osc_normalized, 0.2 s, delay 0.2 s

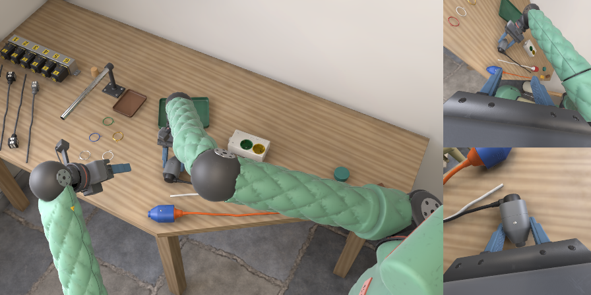R 796 -326 23, -6 53 -85, 99 11 0, 49. L 829 -84 327, -28 -67 -68, -78 -25 57, 60. Camera 354 462 1382, 19 -54 -82, -94 -33 0

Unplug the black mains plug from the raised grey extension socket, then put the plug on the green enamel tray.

[-0.001, -0.002, 0.079, 0.000, 0.000, 0.000, 0.46, 0.021, -0.041, -0.005, 0.006, 0.013, -0.001, -0.09]
